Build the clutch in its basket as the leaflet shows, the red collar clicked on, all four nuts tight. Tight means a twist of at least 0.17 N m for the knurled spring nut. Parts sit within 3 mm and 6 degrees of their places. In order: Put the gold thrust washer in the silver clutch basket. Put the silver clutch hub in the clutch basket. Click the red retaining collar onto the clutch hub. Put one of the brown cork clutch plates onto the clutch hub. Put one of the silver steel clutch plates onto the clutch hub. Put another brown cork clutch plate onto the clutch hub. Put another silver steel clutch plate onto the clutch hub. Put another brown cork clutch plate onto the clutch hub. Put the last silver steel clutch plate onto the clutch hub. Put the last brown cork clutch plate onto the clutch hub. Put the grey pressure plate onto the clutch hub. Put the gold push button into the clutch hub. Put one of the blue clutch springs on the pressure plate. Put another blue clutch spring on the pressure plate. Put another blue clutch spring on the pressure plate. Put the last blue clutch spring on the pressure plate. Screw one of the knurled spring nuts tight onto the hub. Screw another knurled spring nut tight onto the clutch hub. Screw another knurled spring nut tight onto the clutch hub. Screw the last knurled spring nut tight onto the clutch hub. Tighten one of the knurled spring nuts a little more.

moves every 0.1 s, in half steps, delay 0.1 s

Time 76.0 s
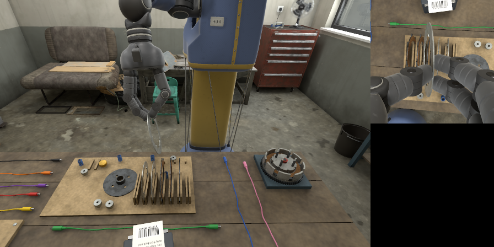C535 R479569362512593466401511497000t500491674i515508678m485508678e387469460

R602488516509496471500e503518487
R602500516509494471500e500526485
R602510516508494469500e500536484
R602518516508494467500
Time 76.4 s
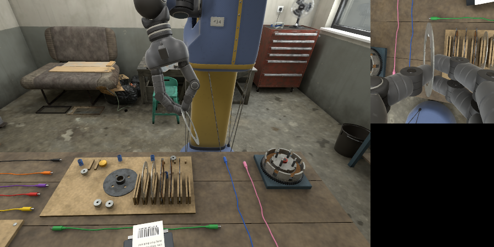C535 R502567366532591473405531495000t500491674i515508678m485508678e389472456

R599524515508494467500
R597528513508494467500
R597534513508496467500
R597538515507496465500t500523488i500479489m500479489e503568479
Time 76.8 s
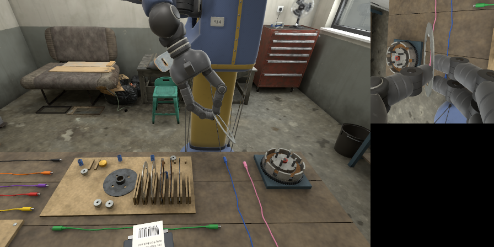C535 R524573369553583481415553494000t500491675i515508678m485508678e391481450

R597542515508494467500
R595542514508494467500
R595546514508496467500
R593550515508496469500
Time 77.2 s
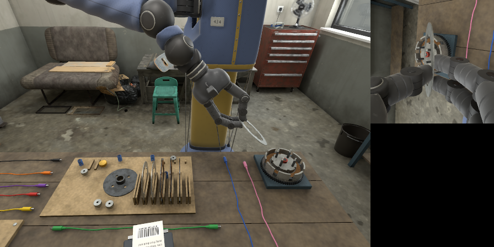C535 R545582373571569489430571496000t500491675i515508678m485508678e394495443

R591552515507496471500e525584469
R589554514505498472500e528584472
R589558516505498474500
R585560515506498476500
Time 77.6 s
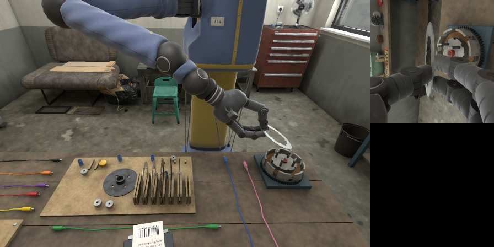C535 R565593376584554495446584499000t500491675i515508678m485508678e400512436

R572556512503498481500
R556552510502500485500
R537542507502500491500
R518532506
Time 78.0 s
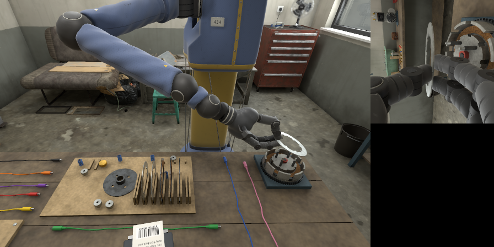C535 R580604378590543498457590501000t500491675i515508678m485508678e409529430

R507516502
R503504503499502498500
hold
hold
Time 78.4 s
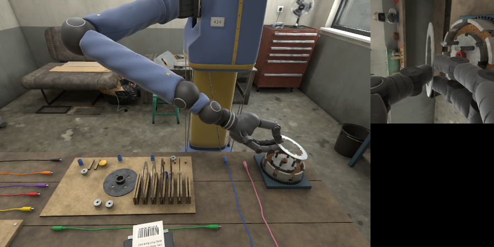C535 R581608379591542498458591501000t500491675i515508678m485508678e410533429

R504502501499500504500
R504508501498502509500
R507514502499502511500
R507520504497502513500t500522488i500478488m500478488e517486485
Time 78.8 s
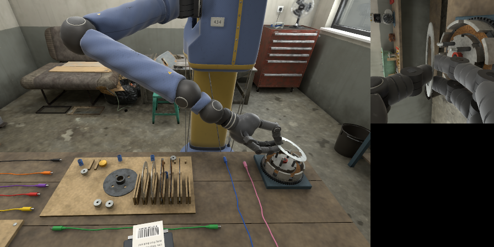C535 R581609379589546497454589501000t500491675i515508678m485508678e411533429

R507526502499502511500e515494488
R504528501e507508496
R503528503
R501522504
